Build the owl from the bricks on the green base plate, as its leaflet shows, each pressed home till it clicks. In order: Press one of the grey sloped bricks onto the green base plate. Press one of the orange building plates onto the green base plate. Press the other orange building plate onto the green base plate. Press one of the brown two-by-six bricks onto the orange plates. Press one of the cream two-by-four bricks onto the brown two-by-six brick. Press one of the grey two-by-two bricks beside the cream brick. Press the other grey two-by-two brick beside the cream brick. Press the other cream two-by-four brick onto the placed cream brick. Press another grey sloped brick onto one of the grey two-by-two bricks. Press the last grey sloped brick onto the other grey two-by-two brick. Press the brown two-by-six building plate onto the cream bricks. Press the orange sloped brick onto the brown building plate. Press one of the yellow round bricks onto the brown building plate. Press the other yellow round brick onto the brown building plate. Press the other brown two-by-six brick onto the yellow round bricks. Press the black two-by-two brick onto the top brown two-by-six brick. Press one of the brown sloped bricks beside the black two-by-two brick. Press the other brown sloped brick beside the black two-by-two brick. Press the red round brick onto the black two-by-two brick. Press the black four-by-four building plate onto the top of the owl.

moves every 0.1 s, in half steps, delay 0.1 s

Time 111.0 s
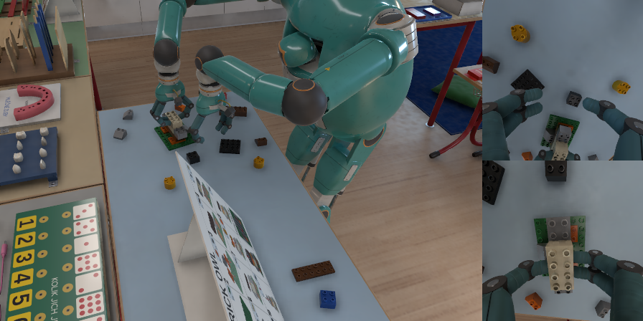C541 R454689512500600500414500450026t500476628i512519630m488519630e459613585 L486676479500600500429499430056t500537635i512464636m488464636e537612425

R502536503500500500500
R502530503497500507500
R503530505497500510500
R503526505497500507500
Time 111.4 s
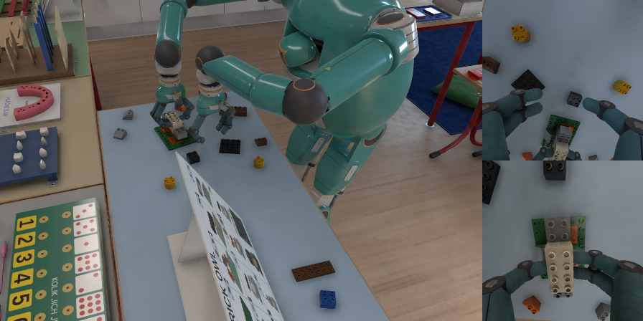C541 R454691512497600497414496450026t500475628i512518629m488518629e459614586 L486677479500600500429500430056t500537635i512464636m488464636e537612425

hold
R502524503
R502524503
R502522503503500498500t500513496i500489497m500490497
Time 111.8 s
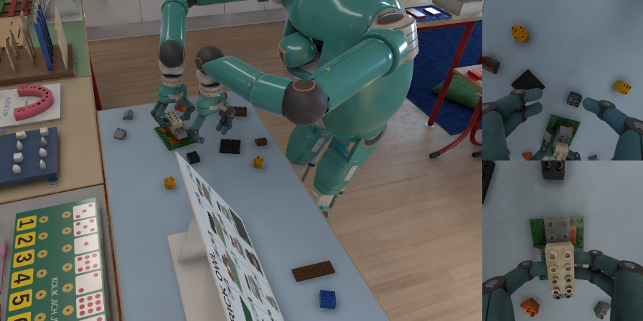C541 R454691512494600496414493450025t500476627i512518628m488518628e459614586 L486677479500600500429500430056t500537635i512464636m488464636e537612425

R501514502504500492500t500504499i500496499m500496499
R500504500506500488500t500499500i500500501m500500501
R500500500506500491500t500498500i500502500m500502500
Rt500497500i500503500m500503500
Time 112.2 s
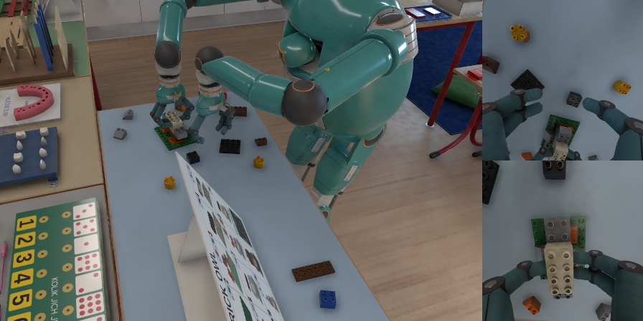C541 R454691512500600500414500450029t500473628i512519629m488519629e459614584 L486677479500600500429500430056t500537635i512464636m488464636e537612425

Rt500496501i500504500m500504500
Rt500494501i500510501m500509501
R500498500t500496501i500508501
Rt500499501i500506501m500506501
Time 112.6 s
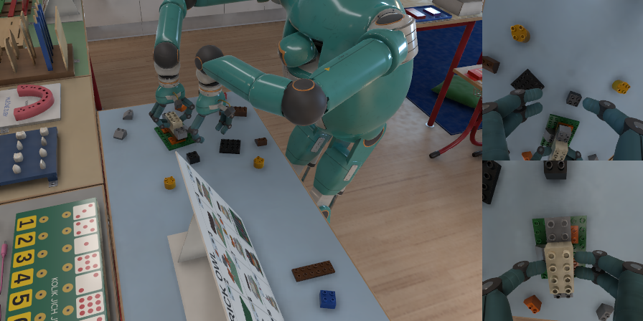C541 R454691512501600500414501450041t500468629i512527630m488527629e459614584 L486676479500600500429499430056t500537635i512464636m488464636e537612425

Rm500503501
Ri500501501
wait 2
R500490500t500497501i500504502m500504502
R501476502t500494505i500507505m500507505e497480502
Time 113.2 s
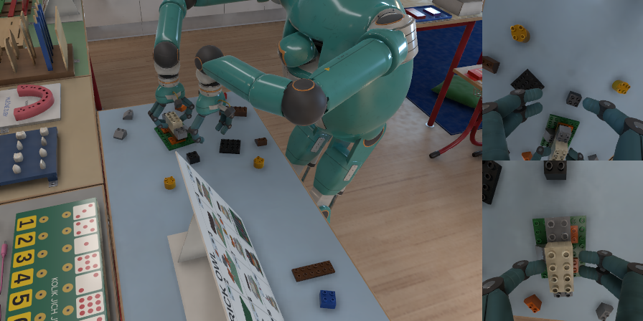C541 R454690512501600500414501450043t500469629i512529631m488529630e459613585 L486676479500600500429499430056t500537635i512464636m488464636e537612425

R494452509500496500500i500506505m500506505
R484432519500488500500
R468408535500478500500
R454398552500470500500
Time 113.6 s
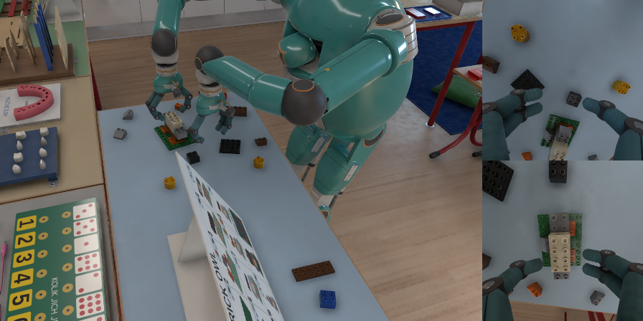C541 R452678515500600500417500444056t500463634i512536636m488536636e458604590 L486676479500600500429499430056t500537635i512464636m488464636e537612425

R436406572500460500500
R426424585502450499500e512454565
R419448590502446499500e516466560
R417470591500446500500e516482553
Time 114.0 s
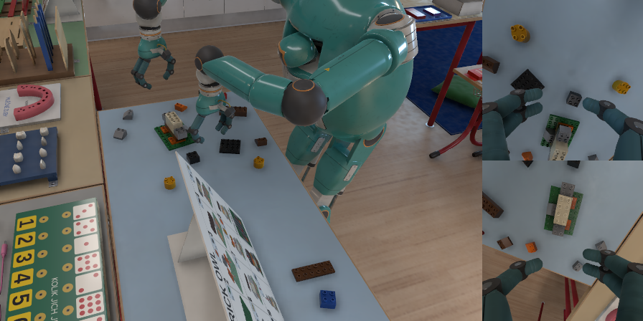C541 R437658532500600500439500421056t500463634i512536636m488536636e461595604 L486677479500600500429500430056t500537635i512464636m488464636e537612425

R417486591500446500500
R421500588500446500500
R430500574500454500500
R445502561501462502500
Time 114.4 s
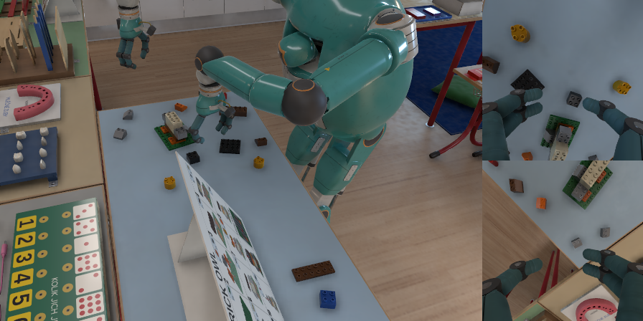C541 R419656551500600500474500403056t500463634i512536636m488536636e464594612 L486677479500600500429500430056t500537635i512464636m488464636e537612425

R463502541501474502500
R477500523500484500500
R490500510
R497500502
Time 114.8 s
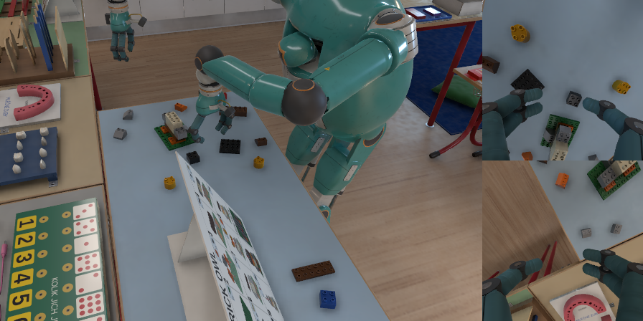C541 R412656560501600500491500400056t500463634i512536636m488536636e464595613 L486676479500600500429499430056t500537635i512464636m488464636e537612425

hold
hold
B500500505
B500500520
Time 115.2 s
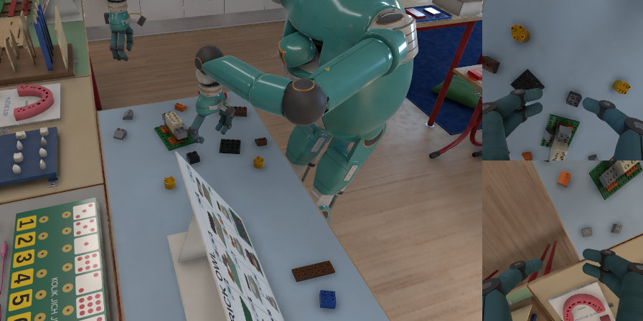C541 R412656559500600500492500400056t500463634i512536636m488536636e464595613 L486676479500600500429499430056t500537635i512464636m488464636e538612425

B500500536
B500500544
B500500540
B500500525
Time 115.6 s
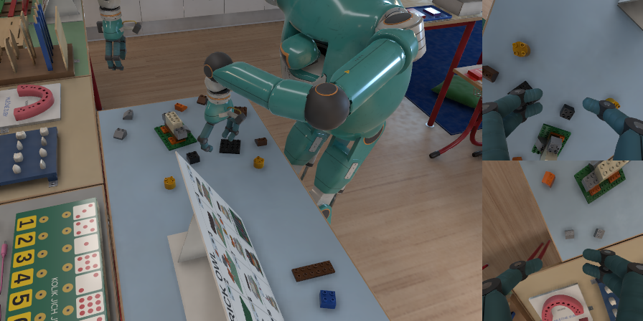C541 R411656541500600500502500400056t500463634i512536636m488536636e457595602 L493677469500600500437500423056t500537635i512464636m488464636e548612422

hold
hold
hold
hold
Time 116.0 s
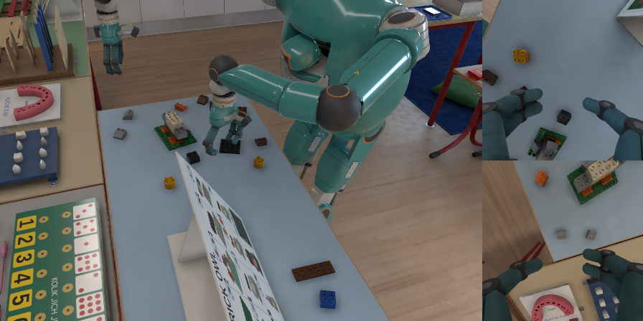C541 R411656537500600500505500400056t500463634i512536636m488536636e455595597 L495676467500600500439500421056t500537635i512464636m488464636e553612420

hold
R500512500
R500528500
R499552498
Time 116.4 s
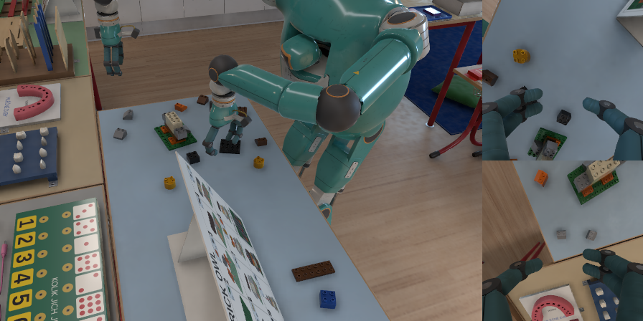C541 R411659537500600500505500400056t500463634i512536636m488536636e455596597 L495676467500600500439500421056t500537635i512464636m488464636e553612420

R499574498
R499598498
R499610498
R499604498
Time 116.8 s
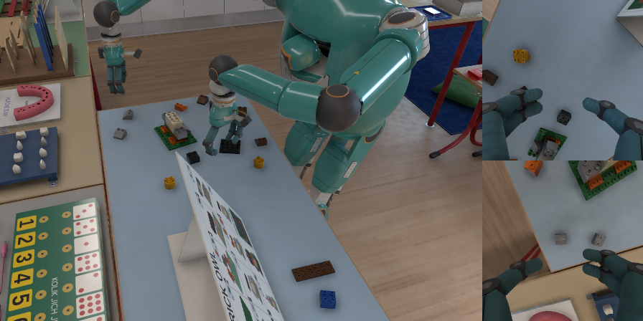C541 R410679536501600500505500400056t500463634i512536636m488536636e454605595 L495677467500600500439500421056t500537635i512464636m488464636e553612420

R499586498e500534486
R502558499
R502532499
R500516500
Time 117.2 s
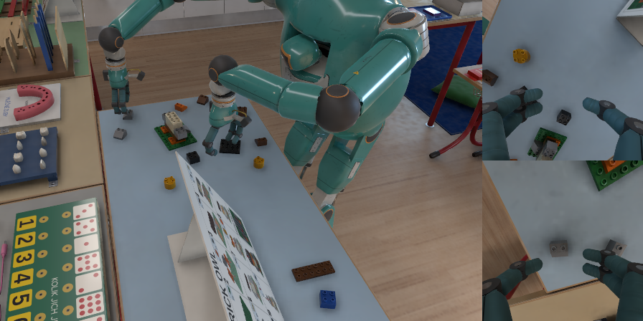C541 R411693536500600500505500400056t500463634i512536636m488536636e454611592 L495676467500600500439499421056t500537635i512464636m488464636e553612420

hold
hold
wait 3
R500500503
hold
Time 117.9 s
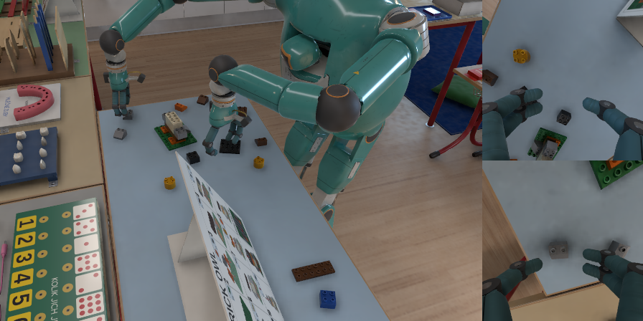C541 R411693536500600500505500400056t500463634i512536636m488536636e454612592 L495677467500600500439500421056t500537635i512464636m488464636e553612420

hold
hold
R502504503500498500500t500506495i500495495m500495495 L506500491500498500500
R505510507 L513500481500494500500
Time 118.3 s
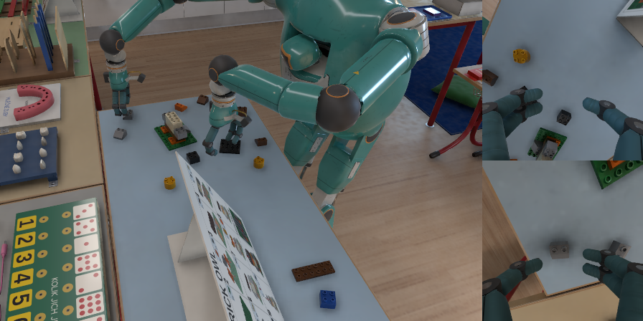C541 R411694537500600500506500400054t500464634i512535635m488535635e454612593 L495677466500600500439500420056t500537635i512464636m488464636e554612420

R505520507500498500500m500495496 L525500463500486500500
R503528505500498500500i500496498m500496498 L537500444500480500500
R502532503500498500500m500495499 L549500424500476500500
R501528502i500495500m500495500 L557500411500470500500
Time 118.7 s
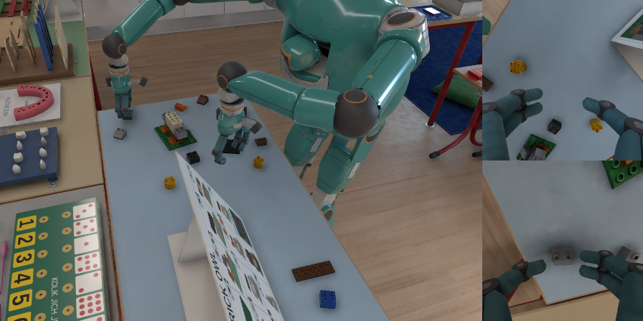C541 R411699538500600500507500400043t500469629i512529631m488529630e455614593 L503677454500600499451499413056t500537635i512464636m488464636e565611412

R500520500t500501500i500495500m500495500 L561500403500466500500
R500512500t500507500i500495500m500495500 L564502400500466500500
R500506500t500506500i500495500m500495500 L567504401502468499500
Ri500495500m500495500 L564508400502468499500e591478479
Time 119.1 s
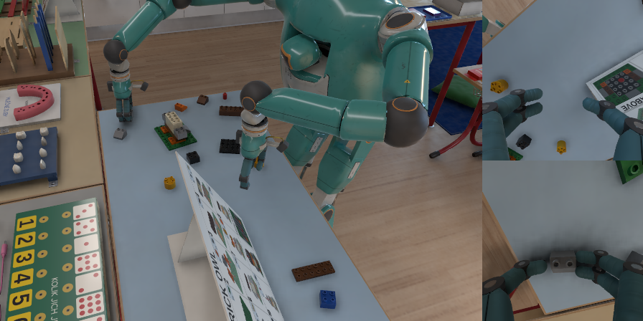C541 R412702538500600500508500400033t500473629i512524631m488523630e455616592 L517677432499600500475500403056t500537635i512464636m488464636e586608404

Rt500503500i500495500m500495500 L564516400500466500500
Rt500500501i500495500m500495500 L564520400500466500500
Rt500501499i500498499m500498499 L566526399499466498500
R502498499t500508496i500493497m500494497 L563528399499466498500
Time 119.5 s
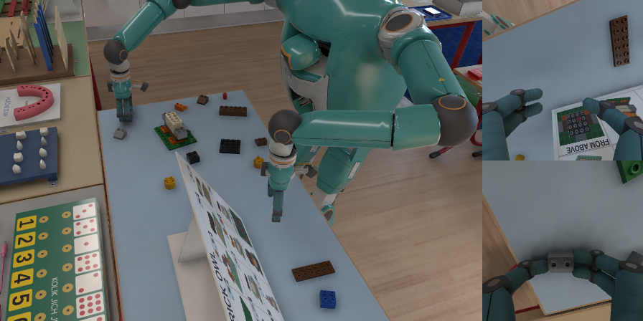C541 R412702538500600500508500400029t500474630i512520631m488519631e455616592 L532681410500600500501500400056t500537635i512464636m488464636e604605402

R508494497500506500500t500515492i500489494m500489494 L561532403500468500500
R518486494500516500500t500516492i500488494m500488494 L558532409500470500500
R533472488500530500500t500517492i500486493m500486493 L552530421498474501500
R549460480500544500500 L541528437498478501500
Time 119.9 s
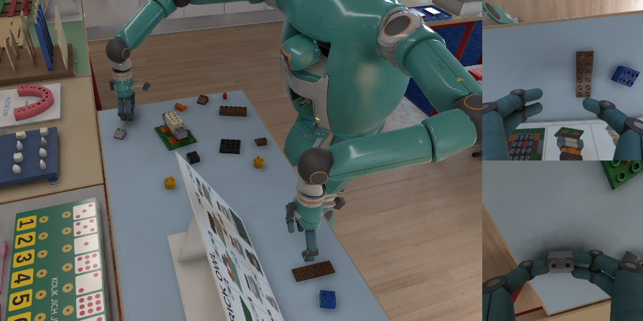C541 R416699537500600500495500400026t500476629i512519630m488519630e455614595 L545688390500600500523500403056t500537635i512464636m488464636e614605403

R569448473503562500500i500486494m500485494 L527526459500486500500
R584440467502574499500e499464513 L515520477500492500500
R589444466500578500500e497466507 L505514489
R587456467502578499500 L500508497e494498499
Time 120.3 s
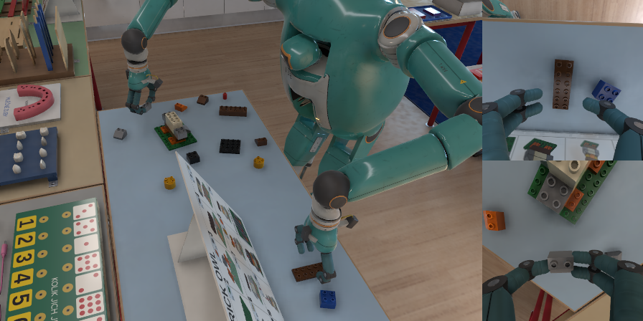C541 R433687530500600500446500416026t500476629i512519630m488519630e455607598 L549693384499600500531500405056t500537635i512464636m488464636e616606403

R575470471502568499500 L500504500
R559480475500556500500
R541494485500538497500
R523496491499522498500 L498500501
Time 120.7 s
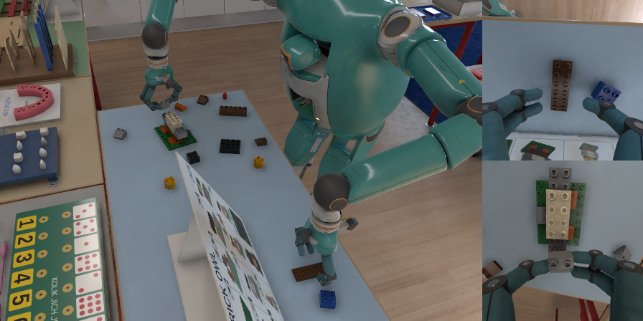C541 R447682524500600501417501445026t500476629i512519630m488519630e454605596 L549693384500600500531500405056t500537635i512464636m488464636e615606403

R511500495499510498500
hold
hold
hold
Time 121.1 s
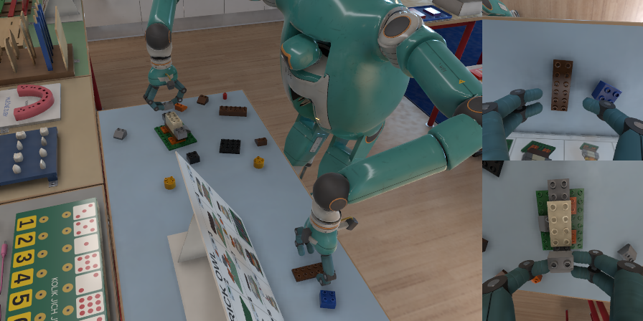C541 R448682524501600500414501449026t500476629i512519630m488519630e454606596 L548693384499600500531500405056t500537635i512464636m488464636e615606403

hold
hold
L501500502
hold
hold
L500500500
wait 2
R500506500501500502500
R500514500
R502522499
